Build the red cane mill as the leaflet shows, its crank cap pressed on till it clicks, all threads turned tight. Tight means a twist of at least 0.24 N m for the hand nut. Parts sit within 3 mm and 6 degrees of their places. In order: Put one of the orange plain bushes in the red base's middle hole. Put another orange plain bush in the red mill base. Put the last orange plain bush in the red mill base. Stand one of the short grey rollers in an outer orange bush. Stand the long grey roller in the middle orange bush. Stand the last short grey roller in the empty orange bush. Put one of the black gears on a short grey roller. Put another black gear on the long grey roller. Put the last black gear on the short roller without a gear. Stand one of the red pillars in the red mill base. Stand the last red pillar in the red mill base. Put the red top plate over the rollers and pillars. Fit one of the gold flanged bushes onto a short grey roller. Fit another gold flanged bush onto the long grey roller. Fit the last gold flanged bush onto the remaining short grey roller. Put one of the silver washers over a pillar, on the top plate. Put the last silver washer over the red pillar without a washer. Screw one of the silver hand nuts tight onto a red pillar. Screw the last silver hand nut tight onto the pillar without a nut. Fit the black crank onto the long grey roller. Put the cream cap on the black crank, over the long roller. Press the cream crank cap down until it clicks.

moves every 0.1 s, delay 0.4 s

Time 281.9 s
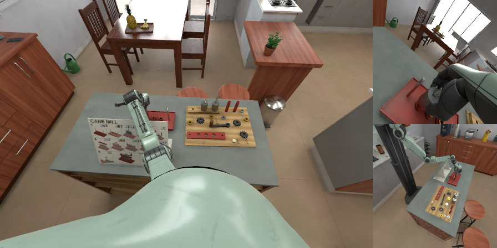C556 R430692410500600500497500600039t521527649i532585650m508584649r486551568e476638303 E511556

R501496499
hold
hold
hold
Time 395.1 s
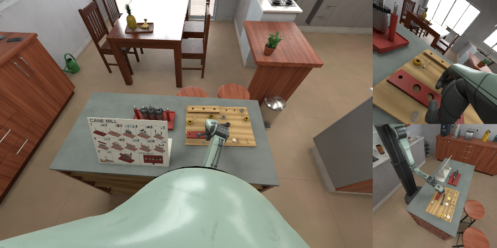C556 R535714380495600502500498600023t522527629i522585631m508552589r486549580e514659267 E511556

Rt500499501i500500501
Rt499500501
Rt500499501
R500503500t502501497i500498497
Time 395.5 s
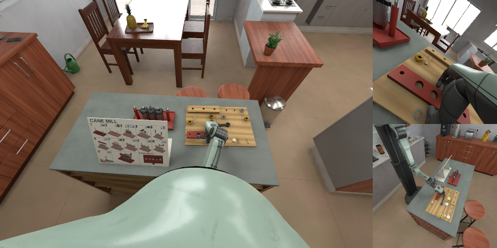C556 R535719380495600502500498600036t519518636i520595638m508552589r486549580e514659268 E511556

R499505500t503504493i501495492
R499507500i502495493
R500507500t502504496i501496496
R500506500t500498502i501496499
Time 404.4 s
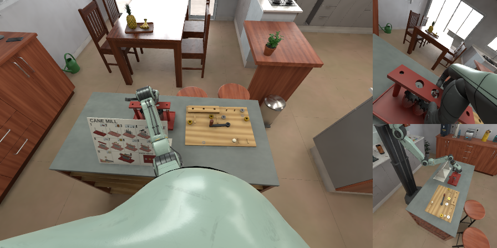C556 R445682409489599501504499600027t522525630i522587631m508554576r486552567e485644299 E511556

hold
R500497498
hold
R501497498
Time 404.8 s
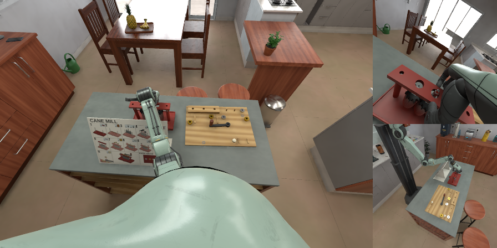C556 R444683409489599502505499600027t522525630i522587631m508554576r486552567e485644299 E511556

R502496499
R502496500
hold
R500497500
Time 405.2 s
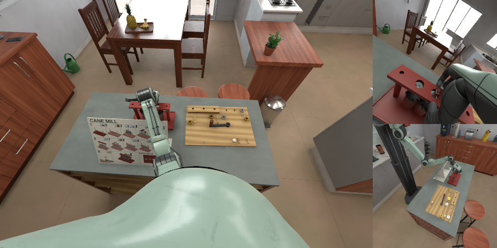C556 R444683409489599502505499600027t522525630i522587631m508554576r486552567e485644299 E511556

R500498499
R500499499
R500500499
R500499499
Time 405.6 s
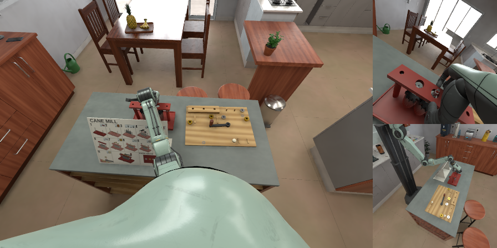C556 R445683409489599501505499600027t522525630i522587631m508554576r486552567e485644299 E511556

hold
R501496499
hold
hold
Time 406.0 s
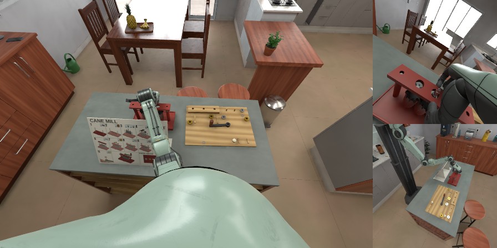C556 R444685409489599501505499600027t521525630i522587631m508554576r486552567e485644299 E511556

R500500499
R500504499
R500510499
R500512499
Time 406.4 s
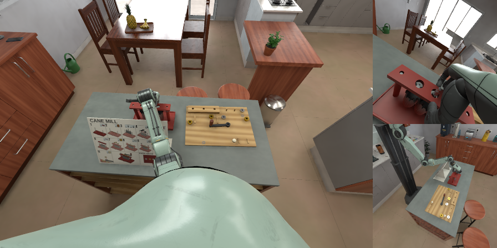C556 R445685409489599501505499600027t521525630i522587631m508554576r486552567e485644299 E511556

R500508499
R500502499
hold
R500497499
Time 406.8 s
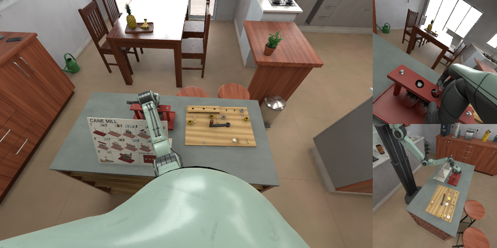C556 R444689409489599501505499600027t521525630i522587631m508554576r486552567e485644299 E511556

hold
hold
R500500499t501513496i501488496
Rt501500500i500499500
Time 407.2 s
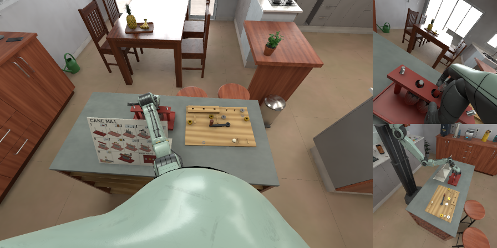C556 R444692409489599501505499600027t521525630i522587631m508554576r486552567e485645298 E511556

Rt500499500i500501500
hold
Rt500499500
Rt500499500i500500499
Rt498495505i499504505m500500501r500500501
Rt498493508i499505507m500499506r500498506
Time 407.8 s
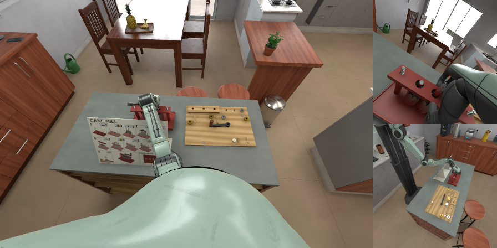C556 R444692409489599502505499600030t521523630i522589631m508554576r486552567e485645298 E511556

Rt497496505i498505506m500499507
Rt499500502i499501502m500500507r500499506
Rm500500507r500499506
Rm500499506r500499506
Rt501500499r500499504
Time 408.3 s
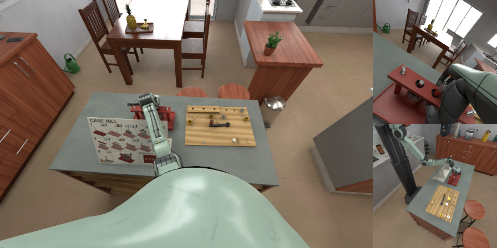C556 R444692409489599502505499600039t519516637i521595638m508553581r486550572e485645298 E511556

hold
Rm500500501
hold
hold
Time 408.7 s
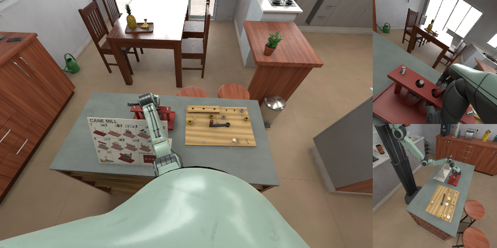C556 R444692409489599502505499600036t520518636i520595638m508552589r486548579e485645298 E511556

R500500501
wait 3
R500496500
R500491500
R500484500
R500479500
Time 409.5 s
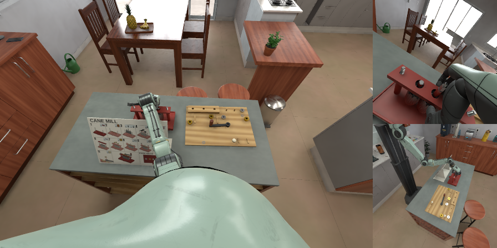C556 R444692410489599502505499600036t520518636i520595638m508552589r486548579e485645299 E511556

R500477500
R500479500
R500487500
R500495500
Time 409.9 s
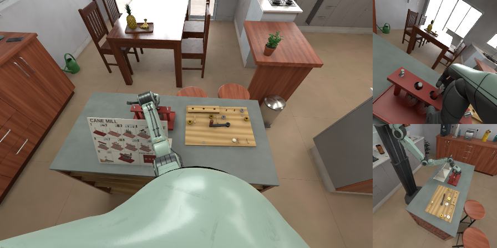C556 R444687410489599502505499600036t520518636i520595638m508552589r486548579e485644299 E511556

hold
hold
hold
Rt501497503i501504504m499500505
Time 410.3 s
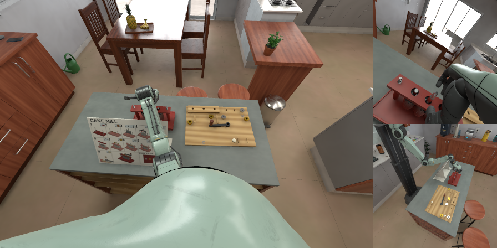C556 R444679410489599502505499600036t520518636i520595638m508552589r486548579e484643300 E511556

Rt504488509i503514510m499503524
Rt500479512i505523511m498528549
Rt498476508i506520507m500564551
Rt500484502i507513501m502565531
Rt499491499i506506499
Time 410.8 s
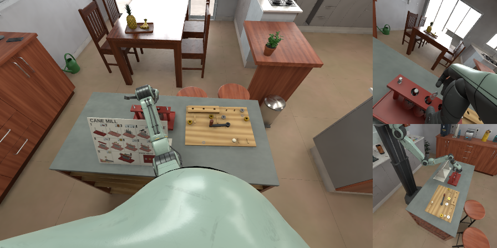C556 R444679410489599502505499600040t521516638i521598641m508552594r486548579e484643300 E511556

Rm501516499
Rm500506499
Ri500501500
R501499500t500501500i500496501m500497500
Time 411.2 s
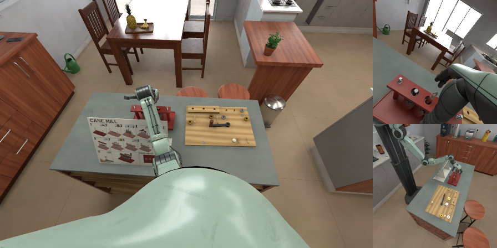C556 R444679410489599502505499600114t521489648i530624650m508620651r486548579e484643300 E511556

R504496500t500505501i500491501m500493500
R509493499t500508501i500489500m500490500
R521492498500500499500t500510501i500490500m500490501
R533491496t499510500i500491500m500490500
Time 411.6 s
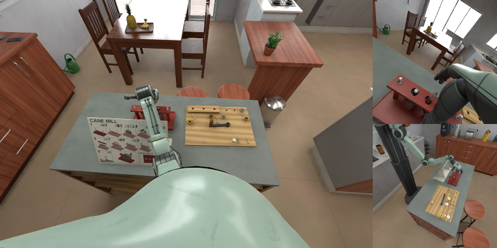C556 R444679410489599502505499600115t520487648i531624649m508625650r486548579e484643300 E511556

R543494494500499498500t499510500i500490500m500490500
R549498494499499497500t500510500i500490500m500489500
R551501494t500510500i500490500m500489500
R551505494499500498500t500511500i500490500m500489500
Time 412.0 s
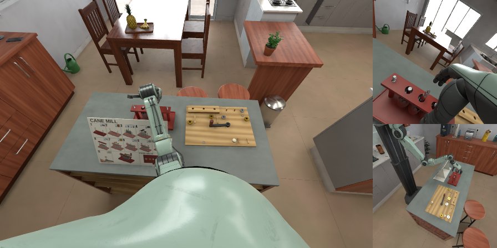C556 R451676409490599502505499600096t520497649i531611650m508613650r486548579e487644300 E511556

R550509495499499497500t500510500i500489500m500490500
R549514495499499497500t500510500i500495500m500490500
R547519494500500497500t500510500i500495500m500495500
R544526494500500497500t500501500
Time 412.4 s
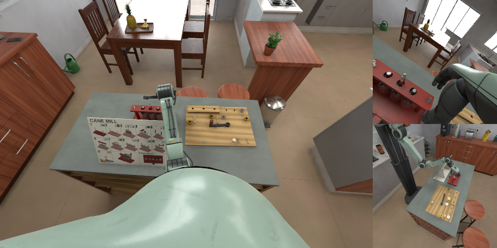C556 R473676407492600501504499600069t519510649i531598650m508599650r486548579e495648297 E511556

R537533496t501512498i499489499m500492498r500500498
R530539497500500498500t500501500i500499500m500498500r500500501
R520539498500500497500t500503500i500499500m500498500r500500501
R511536498t500497501i501504500m500503501
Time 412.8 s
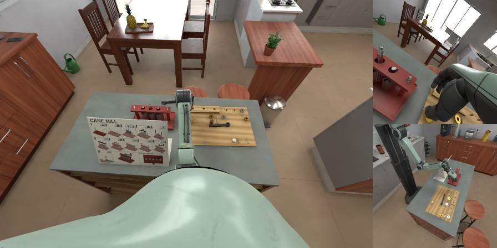C556 R497685404497600500503500600047t519523649i531589650m508589650r486548579e505651291 E511556

R504526499500500499500t500499500i500502500
R500516499
R500507500
R500502500
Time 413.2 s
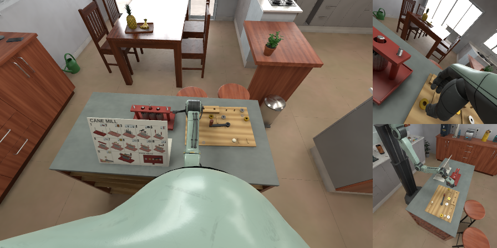C556 R507702403500600500503500600041t520526649i531586650m508586650r486548580e508653288 E511556

R500500500
hold
hold
R500505501
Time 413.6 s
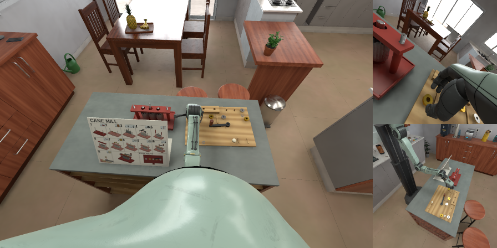C556 R507706403500600500503500600043t520525649i530587650m508587650r486548580e508653287 E511556

R500511501
R500515501
R500516501
R500514500
R500510499
R500505500
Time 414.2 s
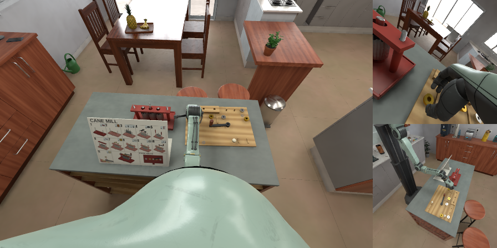C556 R507709404500600500503500600043t520525649i530587650m508587650r486548580e508653288 E511556

hold
hold
hold
Rt500504500i500497500m500496500
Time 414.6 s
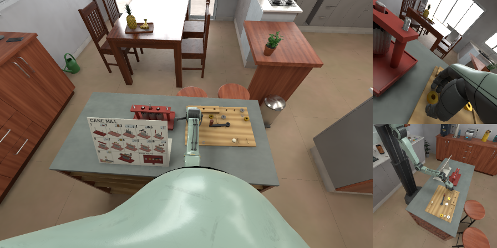C556 R507715404500600500503500600043t520525649i530587650m508587650r486548580e508653288 E511556

Rt500507500i500493500m500493500
Rt500510500i500490500m500490500
Rt500511500i500490500m500490500
Rt500503500i500495500m500499500
Rt500507498i500497499m500497498r500500499
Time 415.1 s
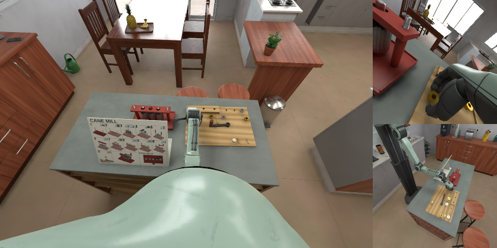C556 R507715404500600500503500600036t520529649i530584650m508583650r486548580e508653288 E511556

Rt502523493i498491497m499490495r500500497
Rt504536486i498484494m499482492r500500496
Rt505538484i497482493m499481491r500500496
Rt505538485i497480493m499480492r500500497
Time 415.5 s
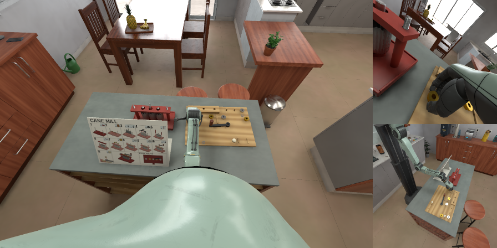C556 R507715404500600500503500600027t519532649i531578650m508579650r486548580e508653288 E511556

Ri497479493r500500497
Rt505537485m500480492r500501497
Rr500501497
R500497500t505538484r500501497
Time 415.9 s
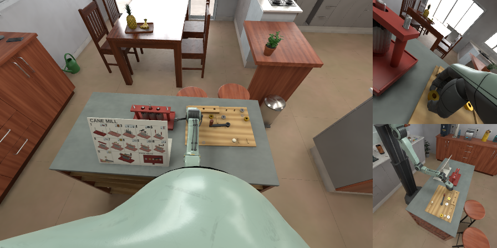C556 R507715404500600500503500600023t519536648i531578650m507578649r486549575e508653288 E511556

R500491500
R499482500r500501497
R498471500
R495460500t505537485i496480493m500481492r500501498
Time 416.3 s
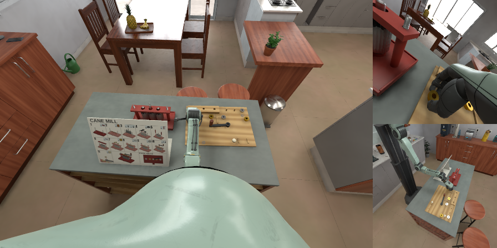C556 R507715404500600500503500600023t519535648i532577650m507577650r486550571e508653288 E511556

R489452501
R482450502
R475451504t506536485r500501500
R468457504499501500500
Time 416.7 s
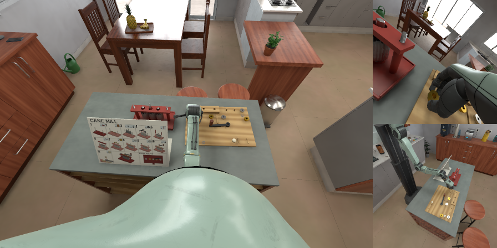C556 R506705404500600500503500600023t519535648i532577650m507577650r486551568e508653287 E511556

R460463505
R454472505
R450479506t505535486i496481493m499482492
R448488507
